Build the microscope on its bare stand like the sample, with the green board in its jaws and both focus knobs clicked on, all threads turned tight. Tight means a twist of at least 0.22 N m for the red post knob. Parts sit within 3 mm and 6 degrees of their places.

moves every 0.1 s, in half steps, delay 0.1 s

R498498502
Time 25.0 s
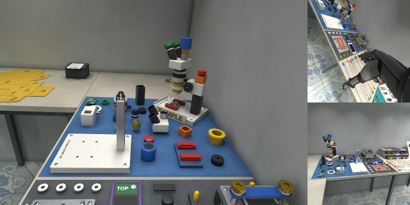C524 R402517247500600500591500542081t513490603i518589604m503590605r489590602e332463288

hold
Ri501500500r500491501
Rm501500500r500464495
Ri502500500m502500500r502446473
Rr502455456
Rr502478459
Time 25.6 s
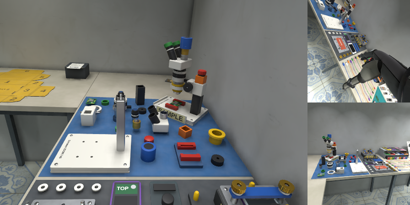C524 R402517247500600500591500542081t513490603i519589604m505590605r490544589e332463288

Rr501496477
hold
Rr500500497
B503499503
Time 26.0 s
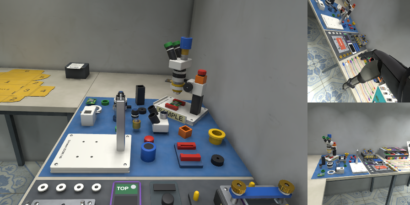C524 R402517247500600500591500542081t513489603i520589604m505590605r492533557e332463288

B510498510
B521496519
B532493529
B543491538
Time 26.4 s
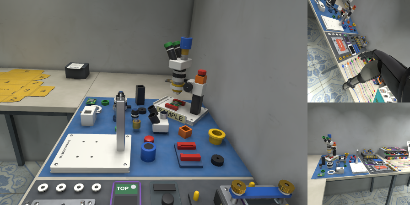C524 R409516253500600500589499546081t513489603i520589604m505590605r491533555e341463293

B551490546
B558490553
B563489558
B567489561
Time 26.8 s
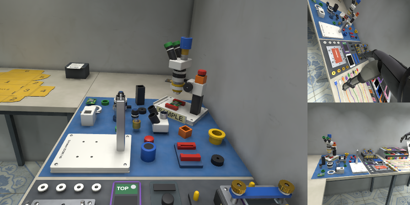C524 R437517280500600500582500557081t513489603i520589604m505590605r491533555e365463311

B569489563
B569489563
B567488562
B564489559
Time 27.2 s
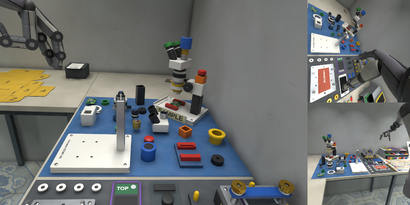C524 R467517321500600500570500571081t513489603i520589604m505590605r491533555e390463338

B559490554
B552491547
B543491540
B534493532
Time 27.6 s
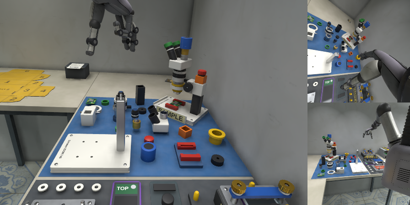C524 R486517359500600500559500581081t513489603i520589604m505590605r491533555e406463362

B524495522
B513497512
hold
hold
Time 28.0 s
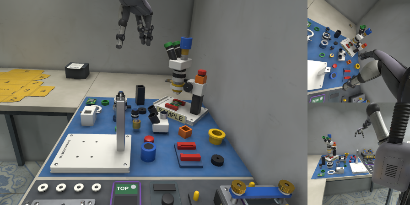C524 R491517373500600500554500584081t513489603i520589604m505590605r491533555e410463370

hold
hold
hold
hold
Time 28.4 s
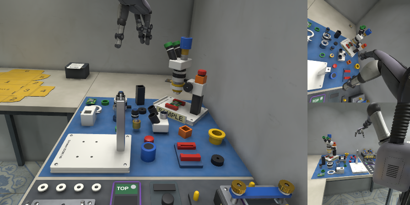C524 R491517372500600500554500584081t513489603i520589604m505590605r491533555e410463370

hold
hold
R497500518502502502500t500508501i500489501m500492500
R498506538504504504500t500512501i500485501m500488500
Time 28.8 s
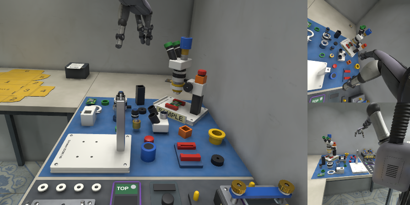C524 R491517372500600500554500584081t513490603i520589604m505589605r491533555e410463370

R500520574508508508500t500512501i500487500m500488500
R499536602515514513500t500512500i500496500m500488500
R501552630523520519500t500505500i500496500m500495500
R500566644527524523500t500505500m500495500
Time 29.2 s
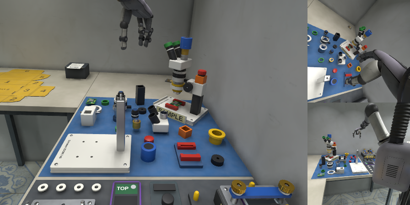C524 R491520384495600506558498581058t513504605i520575605m505574605r491533555e410466376

R500574652529526524500t500512500i500492500m500495500r500501499
R498580654529528524500t500502500i500499500m500498500r500501500
R498582652529528524500t500512499i500494500m500494499r500500499
R498584652529528524500t500496500i500502500m500501500r500500501
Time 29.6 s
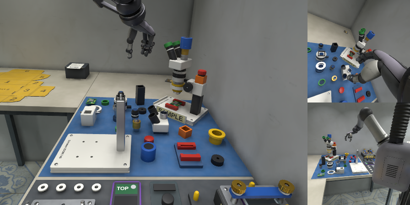C524 R491532409484596523570495571046t513511605i520569605m505570605r491534555e413474384

R498586650529528524500
R498590650531528524500
R498592650531528524500
R500594648529526524500
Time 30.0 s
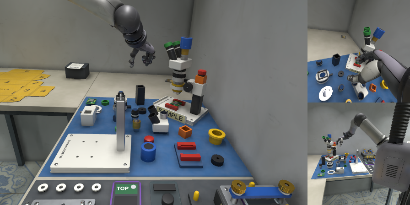C524 R492547435476588541581495559050t513509605i520571605m505571605r491534555e417484391

R500596642529526524500
R499596634527524523500
R496588614523522519500
R497574590519518513500
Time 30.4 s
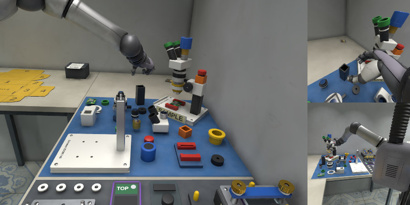C524 R492562459471576558589499546050t513508605i520571605m505571605r491534556e423500397

R497556560
R498540538
R499526520
R499516510
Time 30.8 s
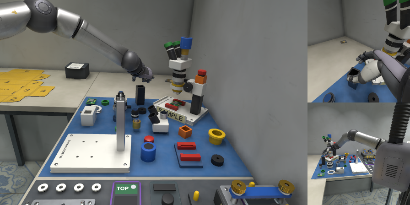C524 R492572469471571564591500541050t513508605i520571605m505571605r491534556e425509398

hold
hold
hold
R498498498500500500500
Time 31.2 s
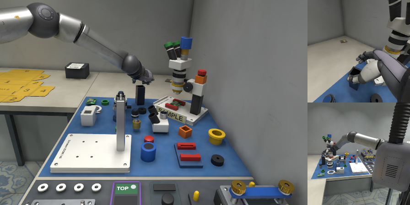C524 R492574470472571565591500540050t513508605i520571605m505571605r491534556e426511398

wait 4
R496496498
R494494498
hold
hold
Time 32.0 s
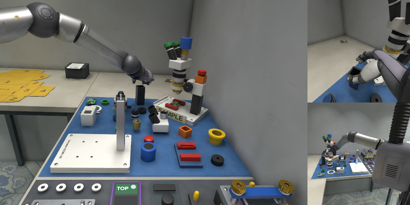C524 R492573470472571565591500540050t513508605i520571605m505571605r491534556e425510398

hold
hold
R498512498500504500500
R498526498500506500500
R496542498500506500500
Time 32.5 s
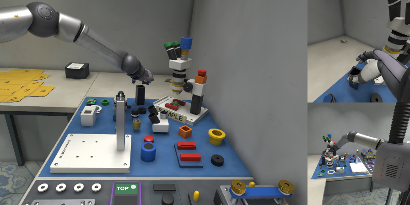C524 R492575470472571565592500539050t513508605i520571605m505571605r491534556e425511398

R496550500500506500500
R498550500
R498544500t500504500i500496500m500496500
R498532500t500512500i500488500m500488500
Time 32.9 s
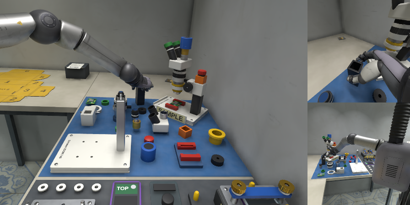C524 R492583470474571566593500537049t513508605i520570605m505571605r491534556e426516398

R498522498m500488500
Rt500502500i500499500m500499500
R496504498t500507498i500497499m500497498r500500499
Rt500513497i499494499m500494498r500500497
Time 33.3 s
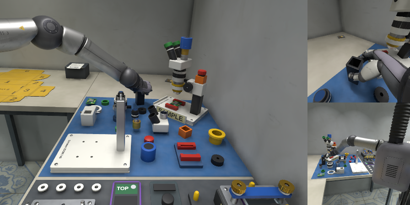C524 R492586470474571566593500537035t513516605i520563606m505564605r491534555e427519398

Rt501515497i499492499m500492498
Rt501514497i499491498m500492498
Rt501515497m500492498r500500498
Rr500500498
Rr500500498
